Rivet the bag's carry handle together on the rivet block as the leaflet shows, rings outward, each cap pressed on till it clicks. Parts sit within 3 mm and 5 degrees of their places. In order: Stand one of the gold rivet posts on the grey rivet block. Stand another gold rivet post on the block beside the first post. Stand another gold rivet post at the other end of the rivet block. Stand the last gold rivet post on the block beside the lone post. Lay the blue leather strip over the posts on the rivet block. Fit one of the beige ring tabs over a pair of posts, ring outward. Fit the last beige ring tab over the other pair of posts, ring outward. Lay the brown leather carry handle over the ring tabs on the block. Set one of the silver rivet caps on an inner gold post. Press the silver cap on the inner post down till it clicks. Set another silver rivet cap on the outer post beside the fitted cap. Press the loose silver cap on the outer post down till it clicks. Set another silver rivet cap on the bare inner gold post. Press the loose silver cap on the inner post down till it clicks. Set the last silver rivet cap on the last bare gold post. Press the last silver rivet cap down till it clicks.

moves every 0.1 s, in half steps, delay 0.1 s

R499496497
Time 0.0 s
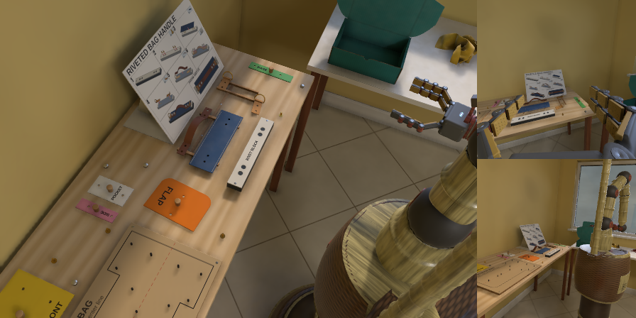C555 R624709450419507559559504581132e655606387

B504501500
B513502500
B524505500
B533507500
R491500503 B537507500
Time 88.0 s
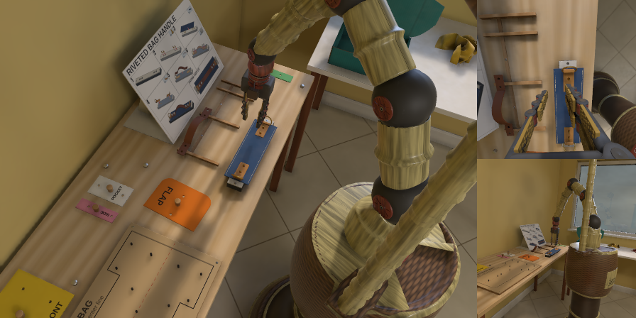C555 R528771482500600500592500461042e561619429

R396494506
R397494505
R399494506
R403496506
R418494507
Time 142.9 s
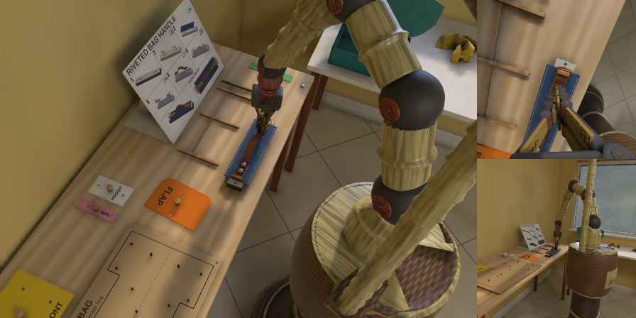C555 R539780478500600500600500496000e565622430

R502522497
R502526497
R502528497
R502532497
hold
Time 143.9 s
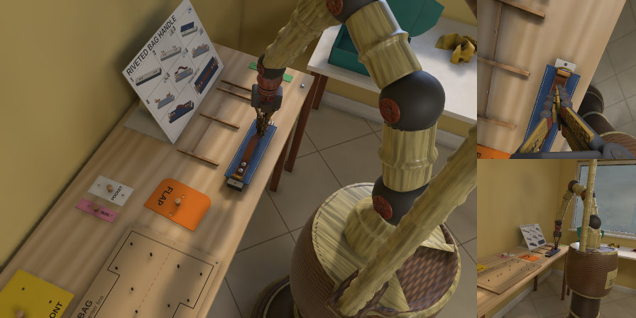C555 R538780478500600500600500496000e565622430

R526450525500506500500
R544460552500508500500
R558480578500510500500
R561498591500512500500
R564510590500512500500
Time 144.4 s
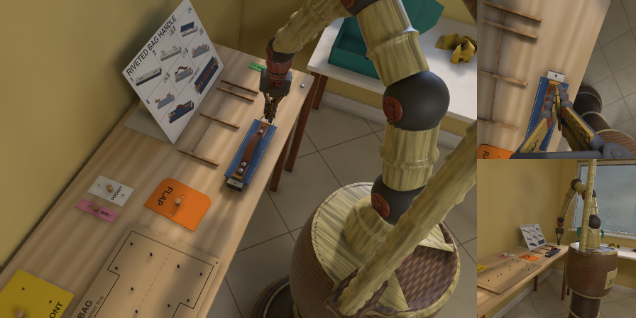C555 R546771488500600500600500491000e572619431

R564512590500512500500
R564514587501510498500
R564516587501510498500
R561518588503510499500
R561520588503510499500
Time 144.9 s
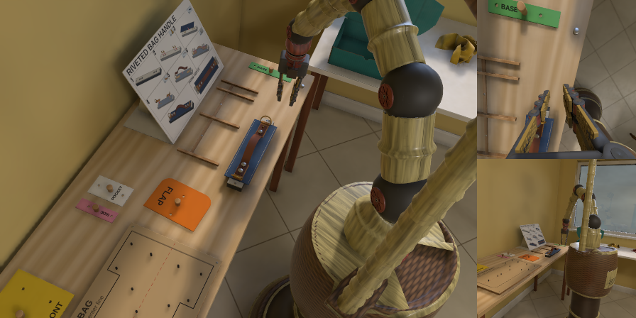C555 R562776512500600499598500480030e580629445

R560520582503508499500
R558516578503506499500
R546514563501504498500
R533508547501504498500
R519506525
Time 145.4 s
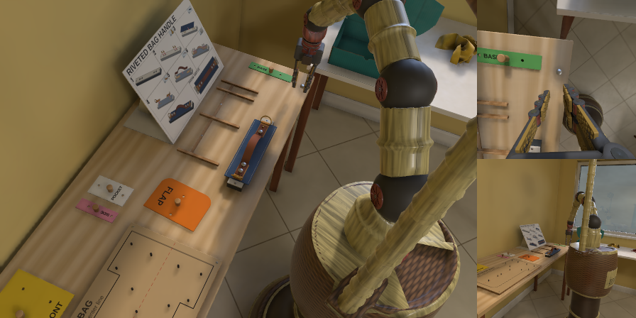C555 R576781533499600499597500474030e588642458

R510500514
R505498503503500499500
hold
R499496497
hold
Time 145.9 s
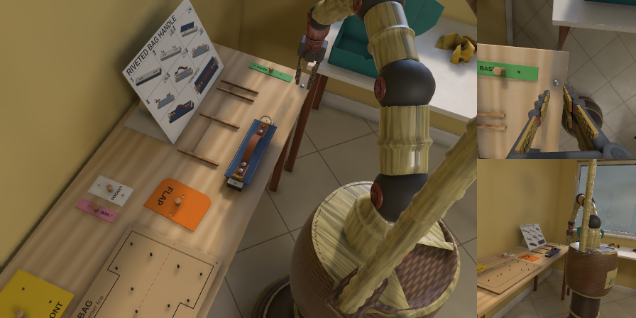C555 R580782539500600499596500473030e590645460

hold
hold
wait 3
R502508508500500500494
R505520518
R506528519
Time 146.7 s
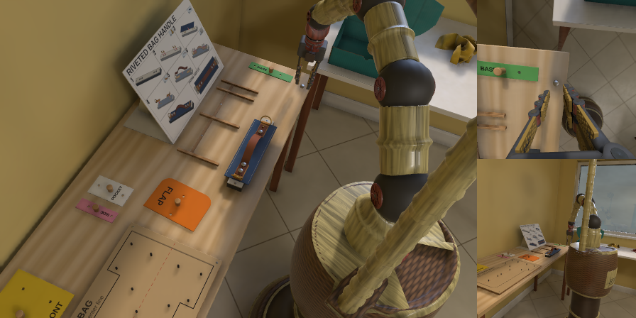C555 R580782539500600500596500473030e590646460

R504526515
R501518506
R501508498
R499500497
hold
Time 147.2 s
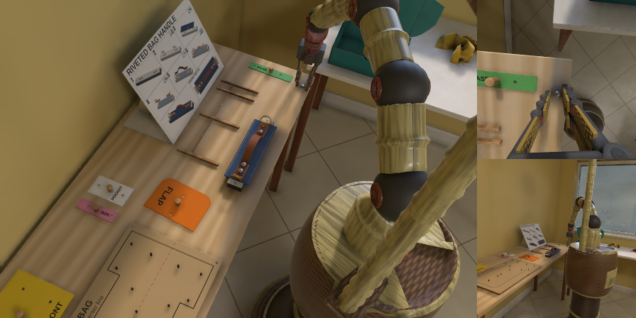C555 R581789543500600499596500473024e590652464

hold
R499496497500500500483
Re497502508
hold
hold
hold
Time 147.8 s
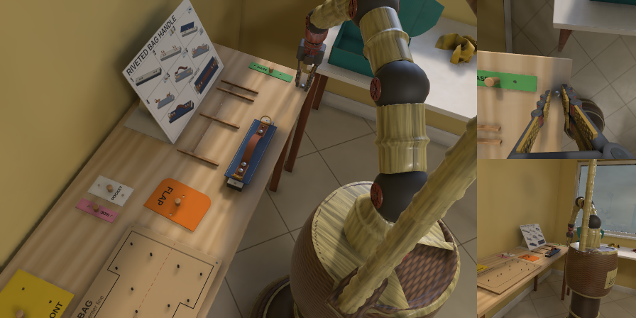C555 R581789543500600499596500473020e590652464

hold
hold
hold
hold
hold
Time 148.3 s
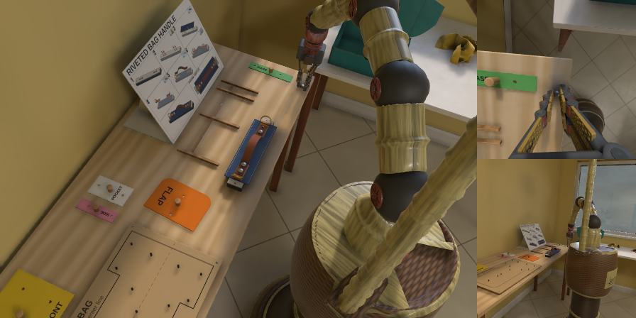C555 R581790543500600499596500473013e590652464

R501476496
R497454491
R482434473503498499500
R467432448500496500500
R452448426500494500500
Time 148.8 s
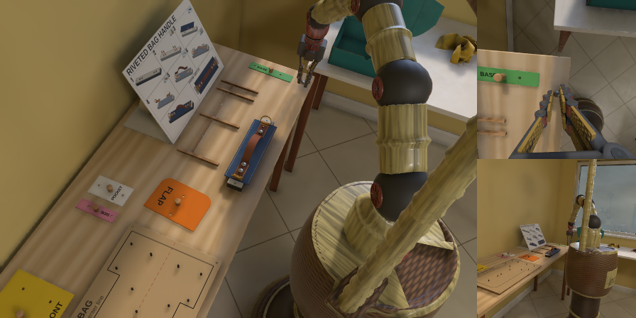C555 R580784542500600500596500473012e589645461

R440470410498492499500
R436484405498490499500
R436484405497490501500
R438482404499490502500
R438482404499490502500
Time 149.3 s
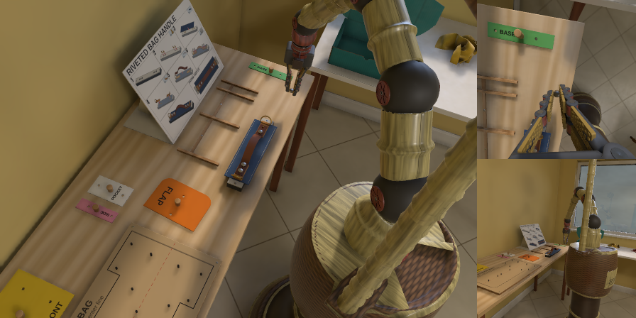C555 R565774519501600500598499480012e581630448

R439484402497490501500
R438486404497490501500
R438492406499490502500
R442498412499488502500
R455506428497490501500
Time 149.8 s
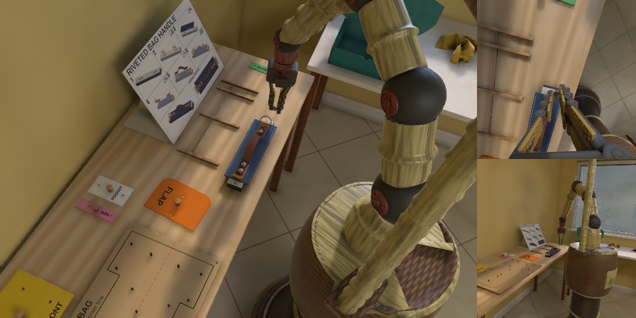C555 R549771494500600501599500490012e573620434

R467512448499492502500
R482512470499496502500
R491508484
R496502495
hold
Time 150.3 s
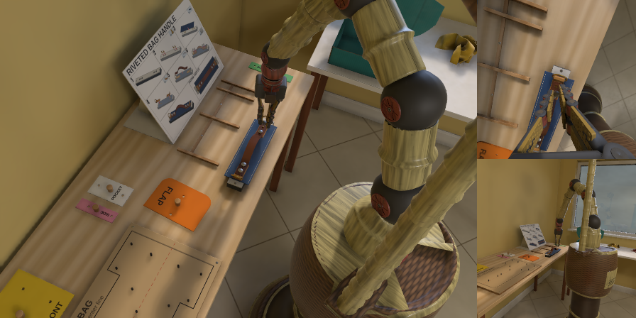C555 R541774482500600500600500495012e568619429

hold
hold
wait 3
R503506502
R504514508
R503516509
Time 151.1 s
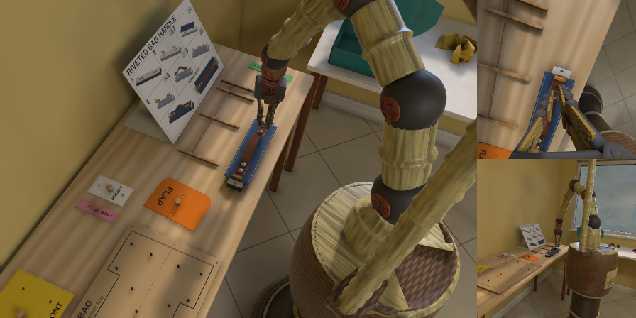C555 R541776482500600500600500495012e568620430

R503508507
R502506501
R501506498
R501510498
R501512498
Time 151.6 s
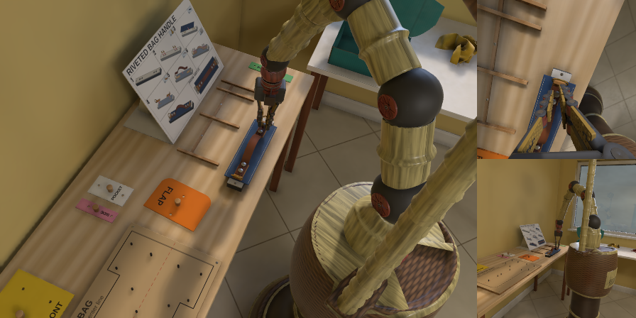C555 R541779484500600500600500495012e567623433

R501508498
hold
hold
hold
R501498498500498500510
R501498498500498500507
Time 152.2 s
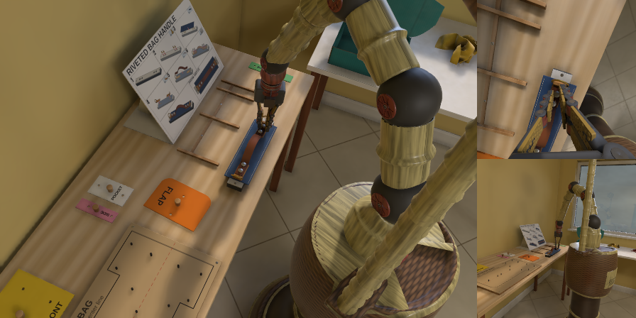C555 R541781484500600500600500495012e567624433

R501498498500500500500
hold
hold
hold
R501494498
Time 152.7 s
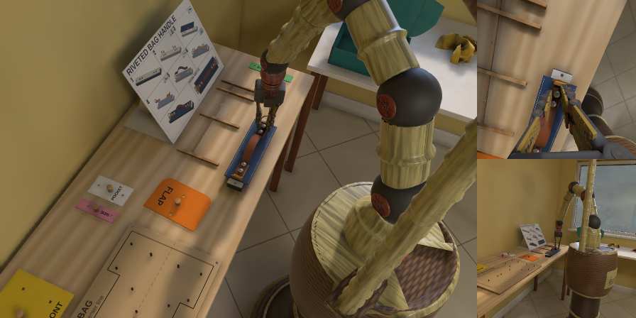C555 R541781484500600500600500496020e567624434

R501488498
R501482498
R502482497
R501488498
R501494498
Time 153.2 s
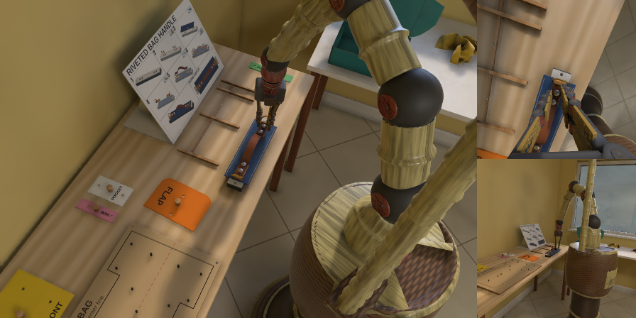C555 R541779484500600500600500496020e567623432

R501496498500500500480
hold
hold
hold
hold
hold
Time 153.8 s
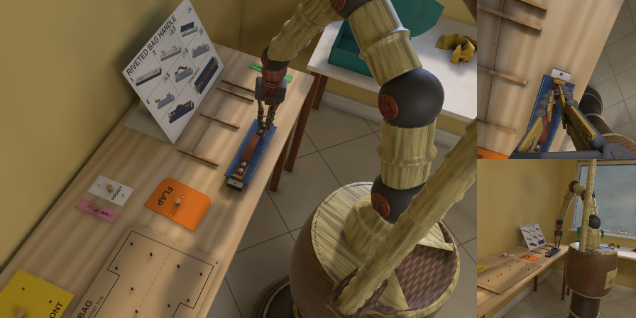C555 R541778484500600500600500496009e567622432

hold
R501502498
R501506498
R501508498
R500506500
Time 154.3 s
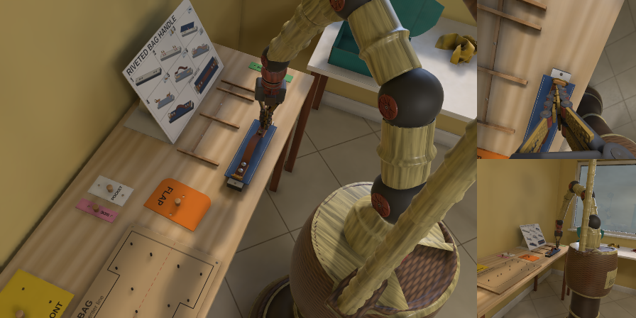C555 R541779484500600499600500496000e567623433

R501506498
R501510496
R501514496
R502518497
R501520498
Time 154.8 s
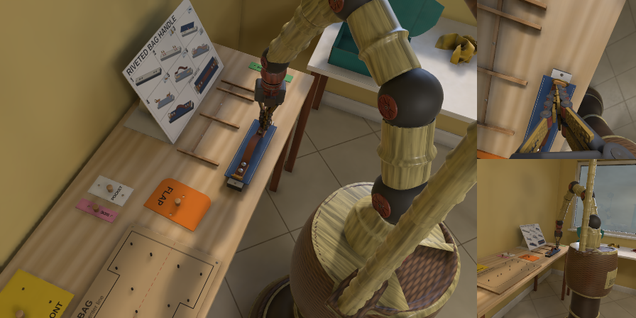C555 R541780484500600500600500496000e567624433

R501524498
R501528498
R502530497
R502532497
hold
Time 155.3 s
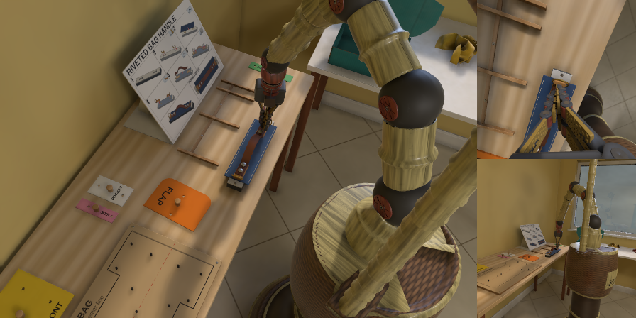C555 R541780484500600500600500496000e566625434

hold
R502514497
R502496497
R502478497
R503458495502500501500
R501432488508500503500
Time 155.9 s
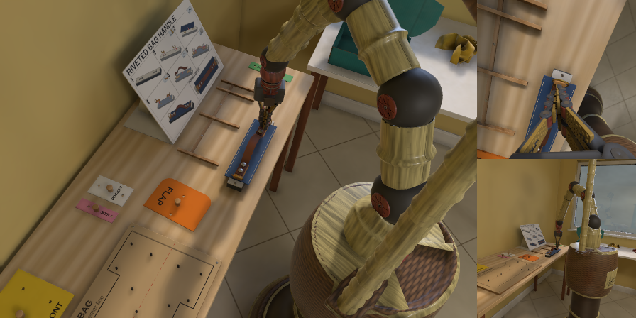C555 R541780484500600499600500496000e567623433

R496418481514500507540
R490424476524500511540
R487440474527500514540
R483456471529500515540
R487464474529500515540
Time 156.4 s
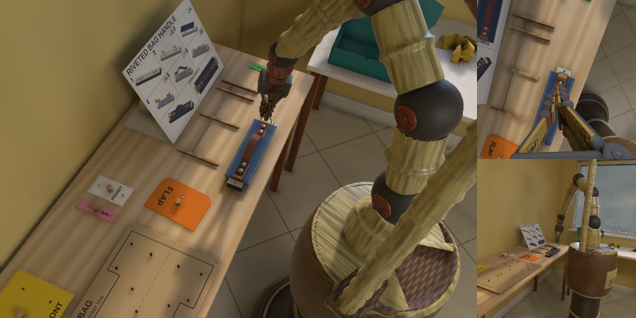C555 R539762480492599515600508496004e573609416

R489474478524500511540
R491480482518500510540
R492484483515500510540
R492484483515500510540
R495484482514500507540
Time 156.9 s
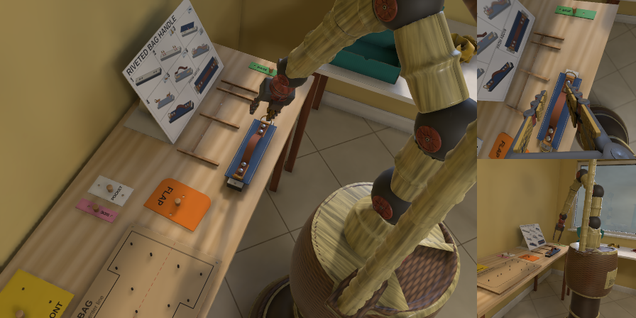C555 R536756474482592535598520499047e579605401

R496484485514500507534
R496488485513500506500
R496490485513500506500
R496488485514500507500
R496486485514500507500
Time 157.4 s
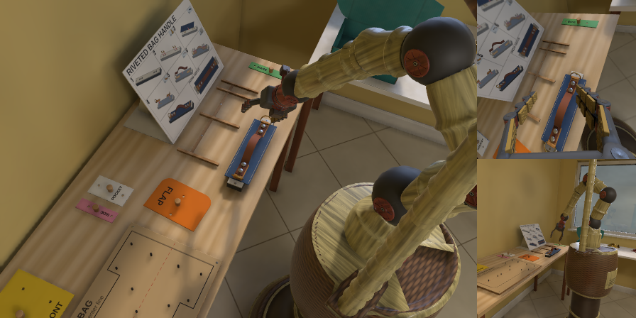C555 R534753471477586545597525502087e590617381

R498490489508500506500
R501496496503500502500
hold
hold
hold
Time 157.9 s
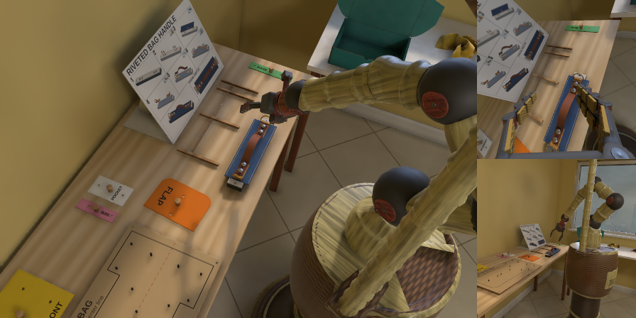C555 R533752469473581552596529504090e597625371

hold
hold
R506496499
hold
hold
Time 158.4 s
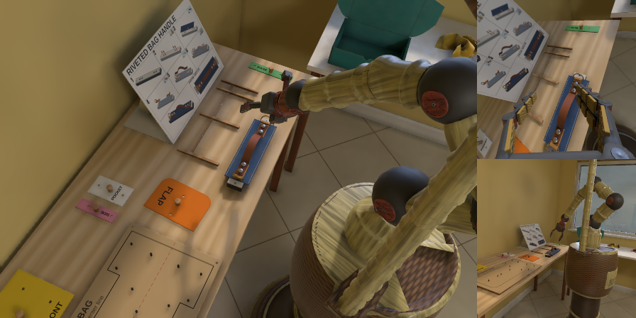C555 R533752469473581552596529504090e597625371

hold
hold
hold
hold
hold
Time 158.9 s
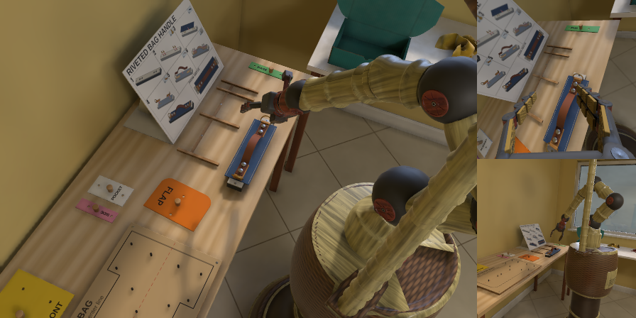C555 R534752469473581552596529504090e597625371

hold
hold
hold
hold
hold
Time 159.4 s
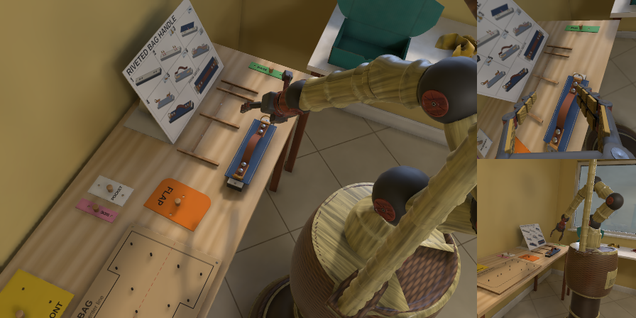C555 R534752469473581552596529504090e597625371

done
